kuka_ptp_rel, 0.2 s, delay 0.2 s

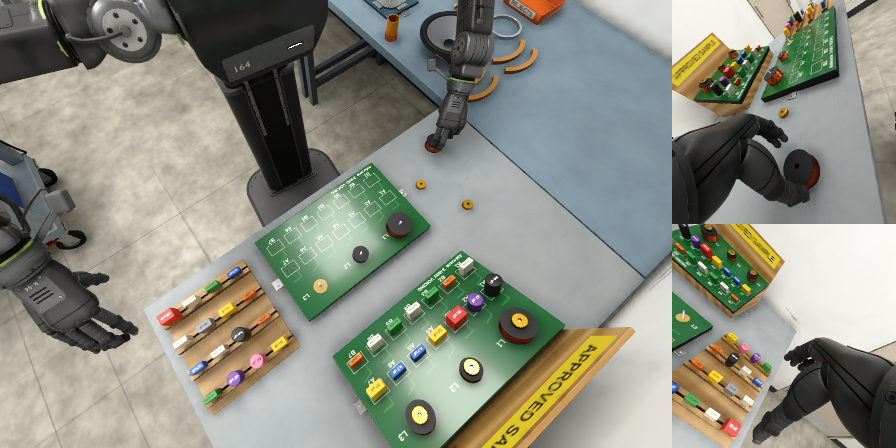R joints 24 100 -20 115 -89 54 -164, 455 -409 245, 0 0 -100, 99 14 0, 81, tips 13 -10 103, 18 89 104, 3 90 105, -11 90 102, -24 88 86. L joints 86 99 -120 125 84 -27 -22, 340 334 30, 0 0 -100, -74 67 0, 61, tips 13 -2 105, 20 -76 105, 5 -76 105, -9 -34 56, -18 -33 50. Torso joints 742. Base. Camera 658 -136 702, -32 15 -94, 48 88 -2

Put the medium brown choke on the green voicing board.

R: PTP_REL {A1 -0.10, A2 -0.16, A3 0.18, A4 -0.05, A5 -0.10, A6 0.15, A7 0.02}
L: PTP_REL {A1 -0.03, A2 -0.11, A3 0.06, A4 0.02, A5 -0.13, A6 -0.02, A7 0.23}
L: GRIP(60.4)
